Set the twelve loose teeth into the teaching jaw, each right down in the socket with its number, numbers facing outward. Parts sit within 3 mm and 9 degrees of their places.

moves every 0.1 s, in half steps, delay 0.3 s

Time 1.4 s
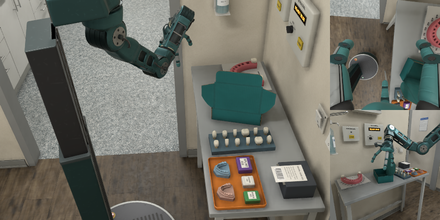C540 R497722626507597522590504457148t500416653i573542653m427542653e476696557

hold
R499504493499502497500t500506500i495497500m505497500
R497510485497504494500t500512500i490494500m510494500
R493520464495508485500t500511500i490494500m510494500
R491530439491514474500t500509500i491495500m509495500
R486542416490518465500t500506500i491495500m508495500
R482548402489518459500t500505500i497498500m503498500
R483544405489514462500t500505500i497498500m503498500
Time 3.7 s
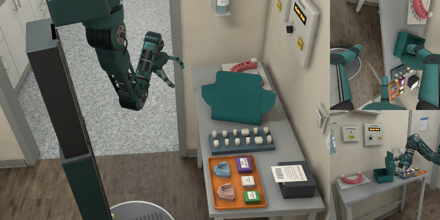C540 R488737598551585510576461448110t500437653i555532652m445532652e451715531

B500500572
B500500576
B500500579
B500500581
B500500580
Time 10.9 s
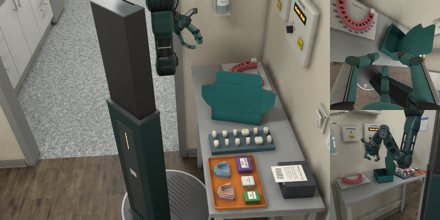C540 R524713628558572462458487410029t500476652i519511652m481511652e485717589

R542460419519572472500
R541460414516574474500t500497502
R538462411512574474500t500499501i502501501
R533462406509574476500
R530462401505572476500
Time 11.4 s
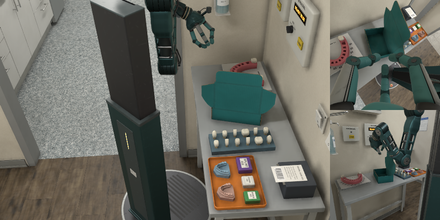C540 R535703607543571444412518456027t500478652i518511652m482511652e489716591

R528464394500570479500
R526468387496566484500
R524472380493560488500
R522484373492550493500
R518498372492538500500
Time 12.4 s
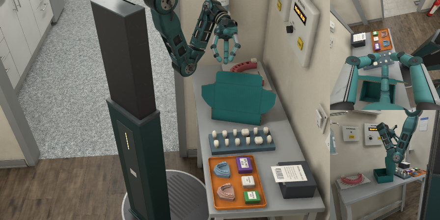C540 R546694548488567427422539549029t500477652i520511652m480511652e504716581

R521606446535474523500
R521612458538474518500
R521616467542474513500
R519618472546476506500
R519618479549480498500
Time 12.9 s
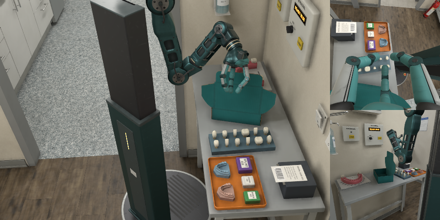C540 R551717529481579442411511543029t500477652i520511652m480511652e496717573

R516614482550484492500
R515606486548490485500
R511588491543498482500
R508570494535502481500
R506546495524502484500
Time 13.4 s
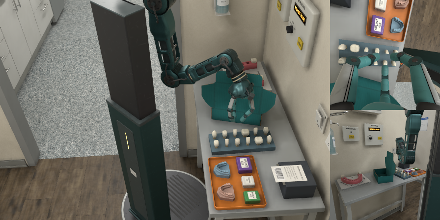C540 R556748523487596476404495529029t500477652i520511652m480511652e492718570

R502528499514502490500
R500514500506502494500
R500504500
hold
hold
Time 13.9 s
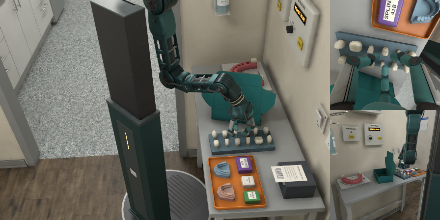C540 R558762523500600500404500530029t500477652i520511652m480511652e491718569

R497508495499500502500
R496520493
R498528493
R499532498
R500532500
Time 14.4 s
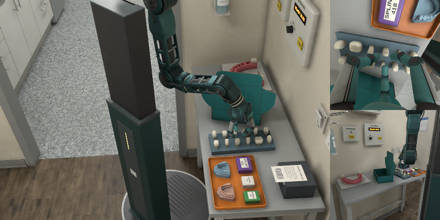C540 R557763522500600500405500530029t500477652i520511652m480511652e491718569

R500530500
R499524502
R499516502
hold
R500502500
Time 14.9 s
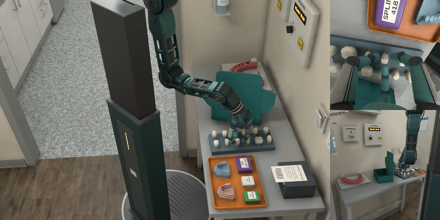C540 R557771521500600500405500530029t500477652i520511652m480511652e490718570

Rt500503500i498499500m502499500
Rt500505500i496498500m504498500
Rt500505500i496498500
Rt500505500i496498500m504498500
Rt500505500i496498500m504498500
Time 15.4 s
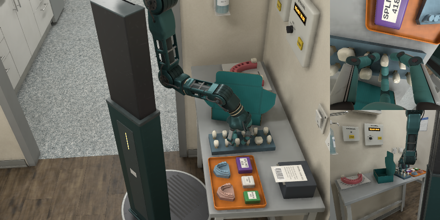C540 R557772522500600500405500530026t500479652i519511652m481511652e490718570

Rt500501500i499500500m501500500
Rt500506497i492495496m508496496
Rt500512493i484491490m515491491
R500500500t500516491i479488487m520489487
R500494500
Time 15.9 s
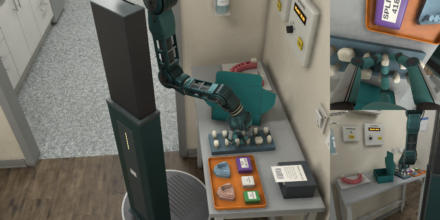C540 R557772522500600500405500530019t500483653i516509653m484509653e490718570

R500488500m518490489
R500482500
R500478500
R500476500
R500478500
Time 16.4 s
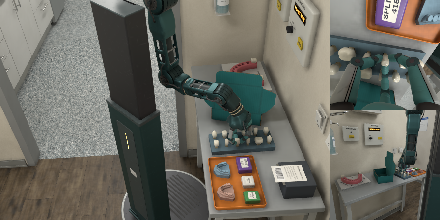C540 R557771522500600500405500530015t500485652i515508652m486508651e490718570

R500484500
hold
hold
R500498500
hold
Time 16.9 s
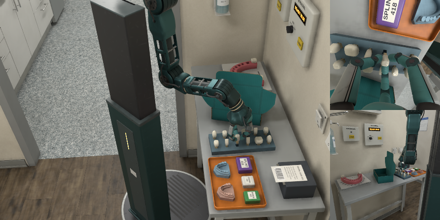C540 R557766522500600500405500530015t500485652i515508652m486508651e491718569

hold
R500494500
R500484500
R500476500
R502468501
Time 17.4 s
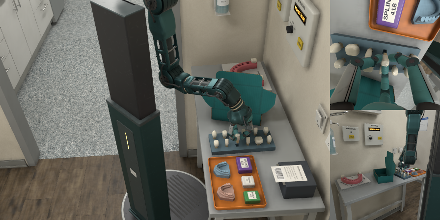C540 R557765522500600500405500530015t500485652i515508652m486508651e491718569

R506460502499498498500
R513450504495496494500
R526434510491494489500
R537418515486492483500
R548402521482488476500
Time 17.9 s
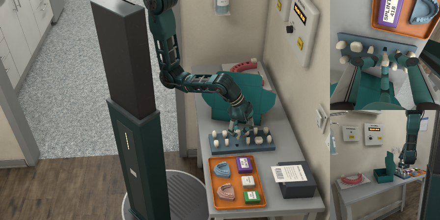C540 R558757522501600499404501529015t500485652i515508652m486508651e492718569

R555390525480486471500
R557386532476484468500
R558386536474484467500
R557388545474482469500
R557394553473480471500
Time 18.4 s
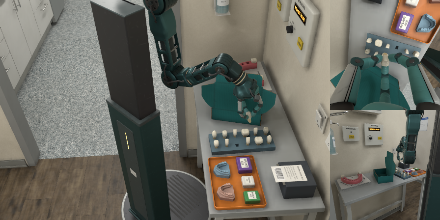C540 R570733526522596485405524518015t500485652i515508652m486508651e495717568

R557406567471474472500
R557420582468470476500m518491490
R549442601465466483500
R540466615463464491500
R527496623461462503500
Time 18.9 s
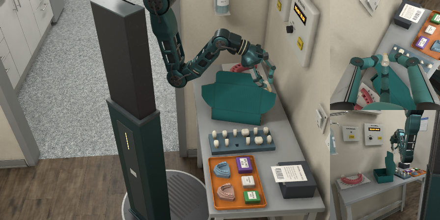C540 R586705540550581469414550490015t500485652i515508652m486508651e500717570

R515522624462460516500
R503542620461458524500
R495554613460458530500
R489562605459456531500
R488566601458454533500
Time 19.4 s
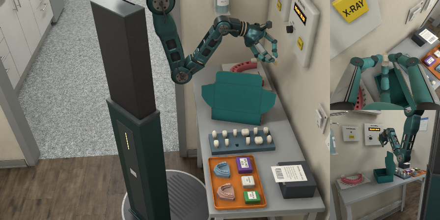C540 R594701571561570463425537446015t500485652i515508652m486508651e501717577

R485568596460454536500
R484568593462452536500
R485568590467448540500
R488568588471446546500
R489568584479446550500
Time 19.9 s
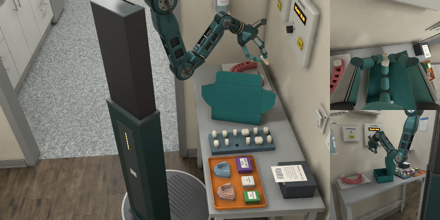C540 R591718598556572459450490414015t500485652i515508652m486508651e504716584

R490568581486446552500i480488487m518491490
R490564574496442553500m518491490
R489560570506442554500m518491490
R487556563516444551500m518491490
R489552557523448547500m518491490
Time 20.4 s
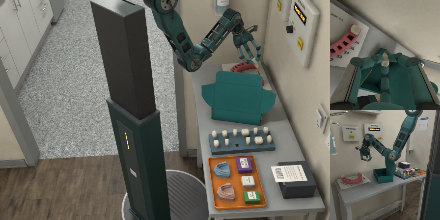C540 R587737621541585467507460408015t500485652i514508652m486508651e516710593

R488542545528460540500m518491490
R491530535526470531500m518491490
R493520523521482519500m518491490
R493510515515490511500m518491490
R496504507506496506500m518491490
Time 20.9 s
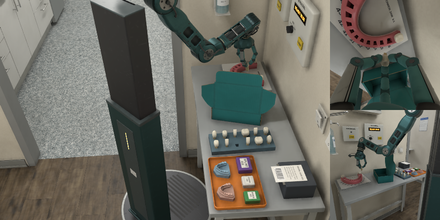C540 R583751636512599495559489420015t500485652i514508652m486508651e530703596

Rm518491490
R500500500500500500500m518491490
Rm518491490
R500502500m518492490
R499508498m518492490
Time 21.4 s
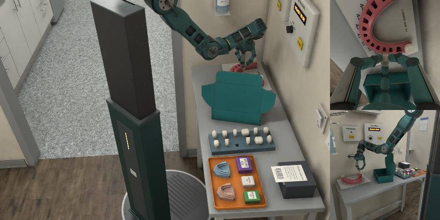C540 R582753640504600504565500424015t500485652i514508652m486508651e532701596

R499514498m518492490
R498522499498500499500m518492490
R500528500i480488487m518492490
R500536500m518492490
R500536500m518492490
R500528500m518492490
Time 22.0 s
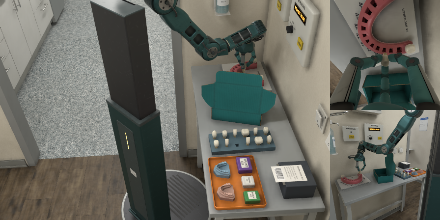C540 R582756639505600503565500424015t500485652i514508652m486508651e531702596

R500520500m518492490
R500514500m518492490
R498514499m518492490
R500516500i480488487m518492490
R500518500i481488487m518492490
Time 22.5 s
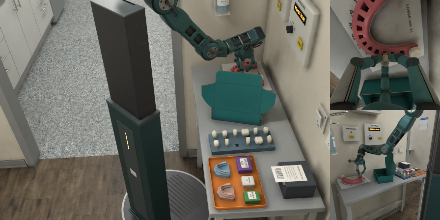C540 R582764639505600503565500424015t500485652i514508652m486508651e531702596

R500522500i481488488m518492491
R500524500i481488488m518492491
R500524500i481488488m518492491
R500522500i481488488m518492491
R500518500i481488488m518492491
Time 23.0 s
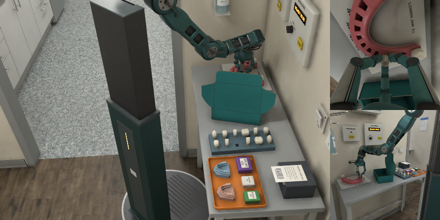C540 R582767639505600504565500424015t500485652i514508651m486508651e532701596

R500514500i481488488m518492491
Ri481488488m518492491
Ri481488488m518492491
Ri481488488m518492491
Ri481488488m518492491
